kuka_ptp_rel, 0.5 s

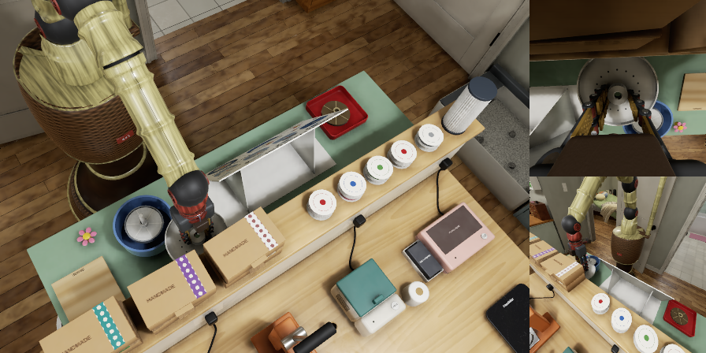R joints 5 23 28 81 0 46 2, 659 -50 961, 2 0 -100, -12 -99 0, 39. Torso joints 245. Base. Camera 1018 -250 2114, -29 35 -89, 65 75 8

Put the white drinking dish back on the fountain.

PTP_REL {A1 6.31, A2 -12.27, A3 4.09, A4 13.60, A5 0.14, A6 -5.34, A7 -6.41}
GRIP(0.0)
